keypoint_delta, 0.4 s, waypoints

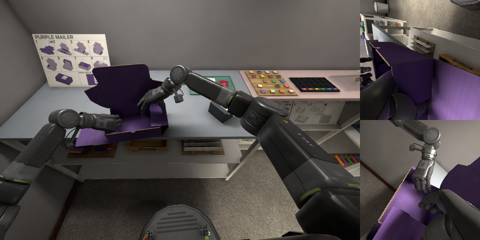R -120 464 421, -14 99 -1, -98 -14 -11, 85, tips 14 -4 125, 21 93 127, 4 97 126, -13 95 122, -27 95 107. L -326 541 414, -11 71 70, -96 -27 12, 0, tips 17 -43 123, 16 -56 126, 4 -50 123, -12 -51 120, -27 -50 109. Base. Head -5 47. Camera 1341, 0 77 63, 100 -1 0

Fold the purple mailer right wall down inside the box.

R499504501475497496521502501t501520501i500495500m500495500r500498500l499499500 L499512498502501500502501499t502475487i503518493m501504498r500499500l500499500 B500500500
